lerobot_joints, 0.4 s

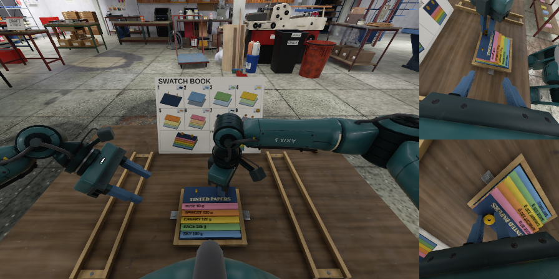R joints 84 24 -92 107 -96 88 -158, 392 -42 63, 0 -1 -100, -89 46 -1, 24. L joints 33 68 -33 124 -72 70 -48, 356 172 127, 1 -71 -71, -100 0 -1, 62. Torso joints 398. Base. Head 0 39. Camera 114 0 477, 77 0 -64, 0 -100 0
{"right_j1.pos": 84.5, "right_j2.pos": 23.8, "right_j3.pos": -91.7, "right_j4.pos": 107.4, "right_j5.pos": -96.2, "right_j6.pos": 88.3, "right_j7.pos": -158.4, "right_grip.pos": 21, "left_j1.pos": 33.0, "left_j2.pos": 68.2, "left_j3.pos": -32.9, "left_j4.pos": 124.4, "left_j5.pos": -72.3, "left_j6.pos": 69.6, "left_j7.pos": -47.7, "left_grip.pos": 56, "t1.pos": 398.5, "forward.pos": 0.0, "left.pos": 0.0, "turn_left.pos": 0.0, "pan.pos": 0.0, "tilt.pos": 39.5}

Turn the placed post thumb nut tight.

{"right_j1.pos": 83.3, "right_j2.pos": 23.6, "right_j3.pos": -90.5, "right_j4.pos": 107.2, "right_j5.pos": -96.9, "right_j6.pos": 89.6, "right_j7.pos": -123.7, "right_grip.pos": 11, "left_j1.pos": 33.0, "left_j2.pos": 68.2, "left_j3.pos": -32.9, "left_j4.pos": 124.4, "left_j5.pos": -72.3, "left_j6.pos": 69.6, "left_j7.pos": -47.7, "left_grip.pos": 56, "t1.pos": 398.4, "forward.pos": -0.1, "left.pos": 0.0, "turn_left.pos": 0.0, "pan.pos": 0.0, "tilt.pos": 39.5}
